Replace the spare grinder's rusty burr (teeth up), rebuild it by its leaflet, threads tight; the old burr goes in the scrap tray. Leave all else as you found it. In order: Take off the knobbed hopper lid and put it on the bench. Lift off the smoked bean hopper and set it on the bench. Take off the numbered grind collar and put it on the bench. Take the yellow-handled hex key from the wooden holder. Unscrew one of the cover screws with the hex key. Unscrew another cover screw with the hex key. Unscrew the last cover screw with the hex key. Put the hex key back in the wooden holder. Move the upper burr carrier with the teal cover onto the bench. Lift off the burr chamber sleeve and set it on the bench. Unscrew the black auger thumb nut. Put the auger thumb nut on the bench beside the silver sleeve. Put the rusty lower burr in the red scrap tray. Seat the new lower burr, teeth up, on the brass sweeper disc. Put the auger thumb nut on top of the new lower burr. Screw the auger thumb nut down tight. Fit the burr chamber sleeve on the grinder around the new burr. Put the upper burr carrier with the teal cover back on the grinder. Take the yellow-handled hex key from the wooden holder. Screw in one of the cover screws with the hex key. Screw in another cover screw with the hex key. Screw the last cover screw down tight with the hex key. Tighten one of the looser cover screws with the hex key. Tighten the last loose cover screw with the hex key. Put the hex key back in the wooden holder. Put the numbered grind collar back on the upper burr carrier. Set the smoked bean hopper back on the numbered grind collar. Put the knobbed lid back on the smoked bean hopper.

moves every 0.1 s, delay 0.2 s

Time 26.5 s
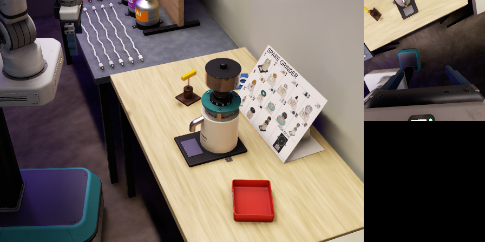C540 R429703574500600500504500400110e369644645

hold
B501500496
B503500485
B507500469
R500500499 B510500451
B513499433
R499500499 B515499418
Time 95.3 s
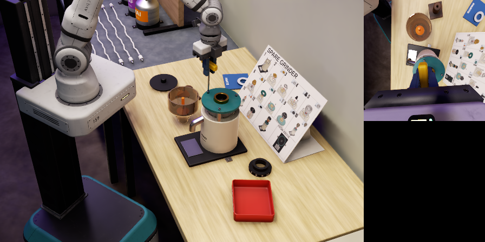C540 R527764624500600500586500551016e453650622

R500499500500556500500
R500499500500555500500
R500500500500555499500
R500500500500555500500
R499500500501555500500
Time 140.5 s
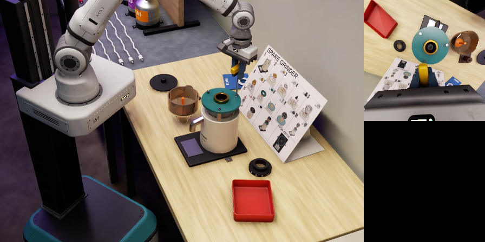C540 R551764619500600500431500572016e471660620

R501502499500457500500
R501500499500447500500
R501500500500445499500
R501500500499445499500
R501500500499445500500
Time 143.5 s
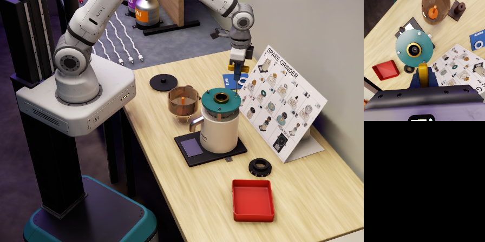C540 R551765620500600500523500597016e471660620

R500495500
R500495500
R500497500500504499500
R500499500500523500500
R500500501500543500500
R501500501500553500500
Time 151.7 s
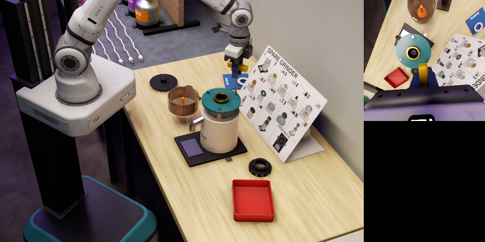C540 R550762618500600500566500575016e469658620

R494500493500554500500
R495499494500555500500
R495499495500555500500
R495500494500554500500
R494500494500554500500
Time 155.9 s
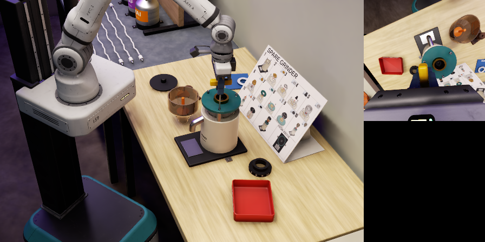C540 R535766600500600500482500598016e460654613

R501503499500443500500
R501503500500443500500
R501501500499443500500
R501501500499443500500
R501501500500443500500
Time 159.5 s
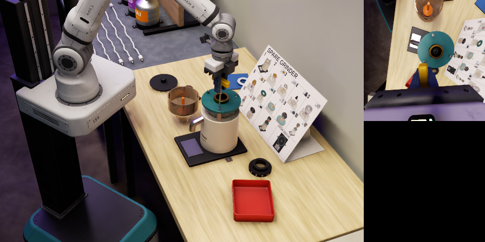C540 R535765601500600500580500560016e460654613

R501500500501555500500
R501500500501555500500
R501500500500555500500
R501499500500555500500
R500499500500556500500
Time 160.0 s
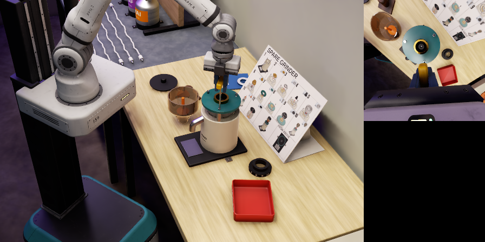C540 R536765601500600500593500464016e460654613

R500500499500556500500
R500500499501555500500
R500499499501555500500
R500499499500555500500
R500500499500555500500
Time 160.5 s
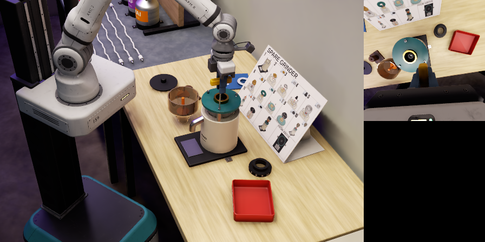C540 R536765601500600500507500400016e461654613

R500500499500555500500
R499500499500556500500
R499500499500556499500
R499499500500555499500
R499499500500555500500
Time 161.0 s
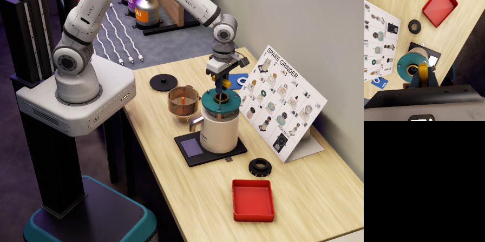C540 R536765600500600500425500434016e461654613

R499500500501555500500
R499500500501555500500
R498500500500556500500
R499500500500556500500
R499500501500551500500
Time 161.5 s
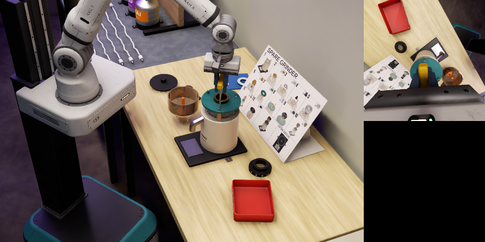C540 R536765600500600500404500530016e460654613

R499503501500532500500
R499505500500509500500
R500504500500480500500
R501502500500457500500
R501501500500446500500
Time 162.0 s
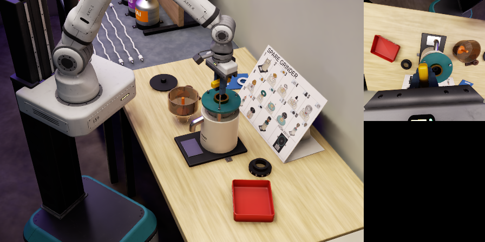C540 R535766600500600500445500583016e461654613

R501501500500444500500
R501501500500444500500
R501501500500444500500
R501501500500444500500
R501501501500444500500
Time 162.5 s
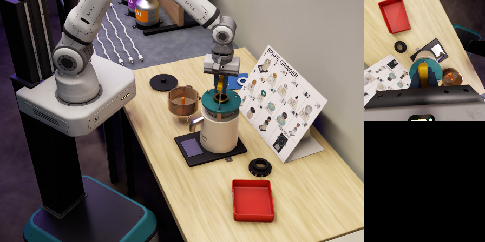C540 R536766600500600500400500507016e461654613

R501501501500444500500
R501501501500444500500
R501501501500444500500
R501501501500444500500
R500501502499444500500
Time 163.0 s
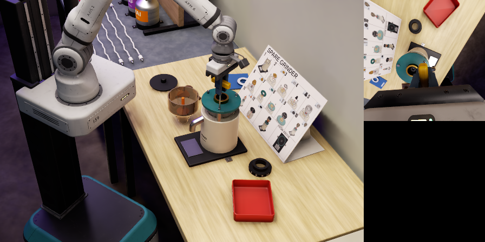C540 R536766600500600500442500419016e461654613

R500501502499444500500
R500501501500444500500
R500501501500444500500
R500501501500444500500
R499501501500444500500
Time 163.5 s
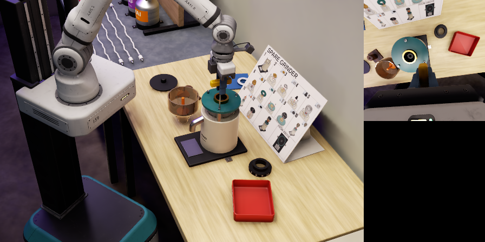C540 R536766601500600500539500408016e461654613

R499501501500444500500
R499501501500445500500
R499501500500445500500
R499501500500444500500
R499501500500444500500
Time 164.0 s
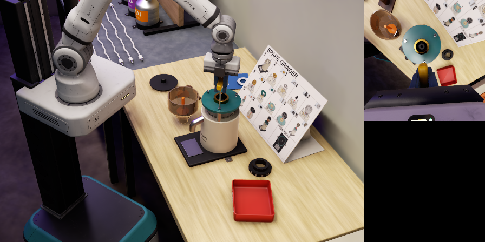C540 R536766601500600500599500486016e461654613

R499501500500444500500
R499501500500444500500
R499501500500448500500
R500501500500467500500
R500502500500487500500
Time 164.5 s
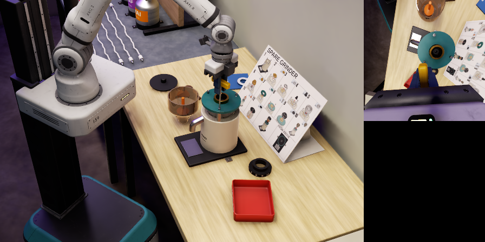C540 R535766601500600500556500583016e460654613

hold
hold
R500498500
R500495500500504500500
R500495501500523500500
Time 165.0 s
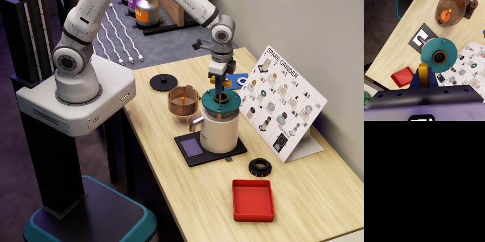C540 R535766601500600500538500592016e460654613

R500498501500543500500
R501499501500553500500
R501500500500555500500
R501500500500555500500
R501500500500555499500
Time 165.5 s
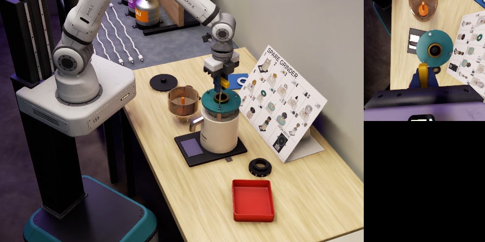C540 R536765601500600500585500552016e460654613

R501499500500555499500
R501499500501555500500
R501500500501556500500
R501500499500556500500
R500500499500555500500
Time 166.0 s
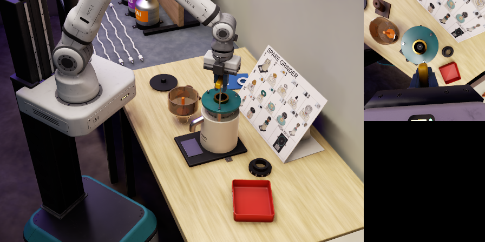C540 R536765601500600500589500454016e460654613

R500500500500555500500
R501500499501555500500
R501499499501555500500
R500499499500556500500
R499500499500556500500
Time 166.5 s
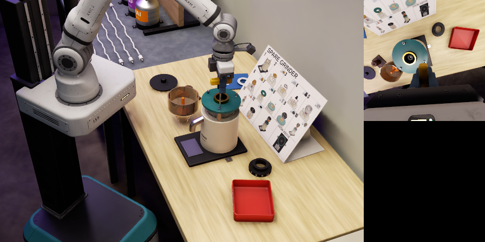C540 R537765600500600500497500400016e461654613

R499500499500555500500
R499500499500555500500
R499499500500555499500
R499499500500555499500
R499499500500555500500
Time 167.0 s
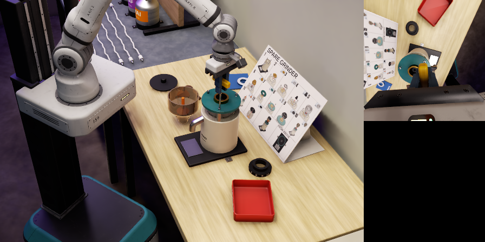C540 R536765600500600500419500442016e461654613

R499500499501556500500
R499500500501556500500
R498500500500555500500
R499500501500555500500
R499500501500552500500
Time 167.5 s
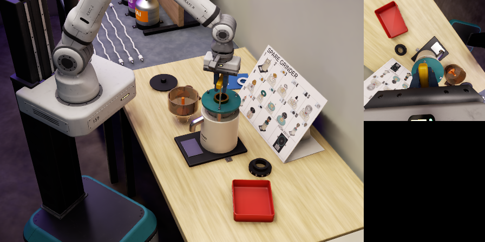C540 R536765600500600500408500540016e460654613

R499503501500533500500
R500505500500508500500
R501504500500479500500
R500502499500457500500
R501501500500447500500
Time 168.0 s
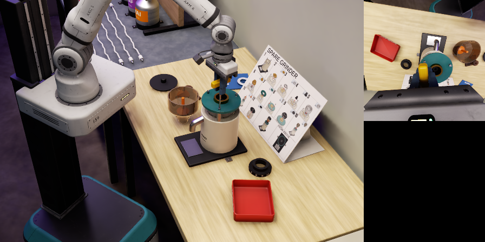C540 R535766600500600500436500576016e461654613

R501501500500444500500
R501501500500444500500
R501501500500444500500
R501501500500444500500
R501501500500444500500
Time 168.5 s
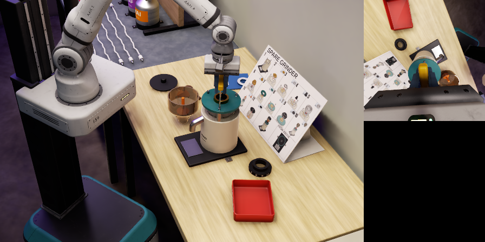C540 R536766600500600500401500487016e461654613

R501501501500444500500
R501501501500444500500
R501501501500444500500
R501501501500444500500
R500501502500444500500
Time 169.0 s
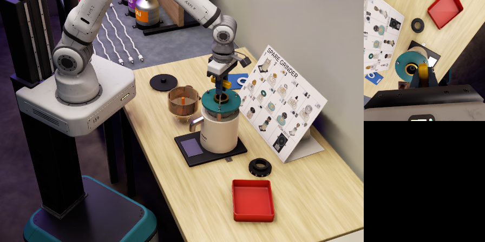C540 R536766600500600500450500413016e461654613

R500501502500444500500
R500501501500444500500
R500501501500444500500
R499501501500444500500
R499501501500444500500
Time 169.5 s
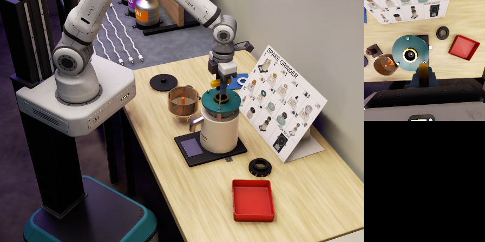C540 R536766601500600500549500413016e461654613

R499501501500444500500
R499501501500444500500
R499501501500444500500
R499501500500444500500
R499501500500444500500
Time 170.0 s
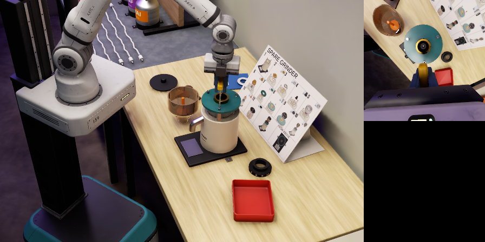C540 R536766601500600500600500506016e461654613

R499501500500444500500
R499501500500444500500
R499501499500448500500
R499501500500467500500
R500502500
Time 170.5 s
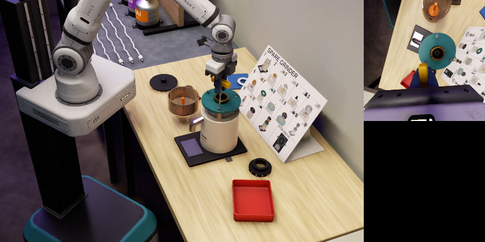C540 R535766601500600500548500588016e460654613

hold
hold
R500498500
R500495500500503500500
R500495500500522500500
R500498501500543499500
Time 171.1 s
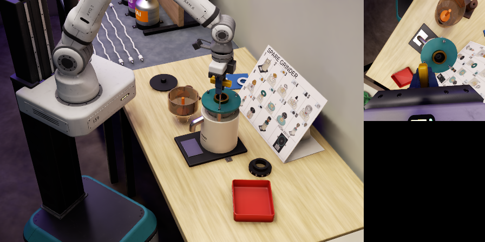C540 R535766601500600500539500592016e460654613

R501499501501553499500
R501499501501555500500
R501500500500555500500
R501500500500555500500
R501500500500555500500
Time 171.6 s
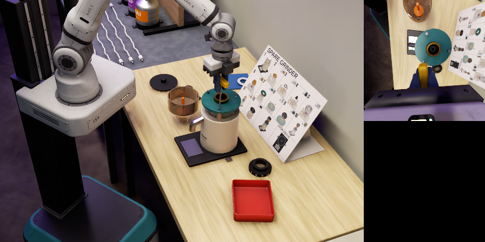C540 R536764601500600500594500534016e460654613

R501500500501556500500
R501500500501556500500
R501499499500555500500
R500499499500555500500
R500500500500555500500
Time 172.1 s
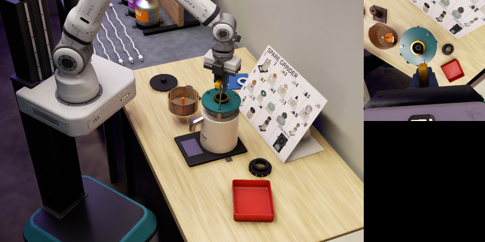C540 R536765601500600500584500445016e460654613

R500500499500555500500
R500500499500555500500
R500500499501556500500
R500500499501556500500
R499499499500555500500
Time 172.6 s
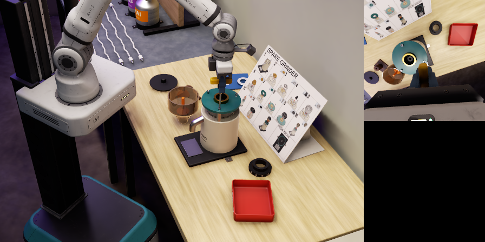C540 R536765600500600500497500400016e460654613

R499499499500555500500
R499499500500555499500
R499500500500556499500
R499500500500556500500
R499500500501555500500
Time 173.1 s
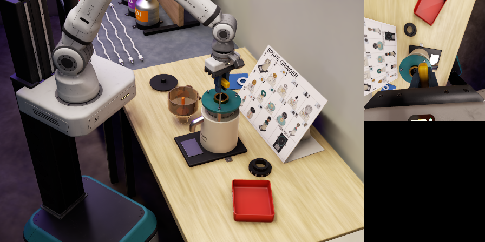C540 R536764600500600500409500460016e460654613

R499500500501555500500
R499500500500555500500
R499499500500555500500
R499500501500552500500
R499503500500533500500
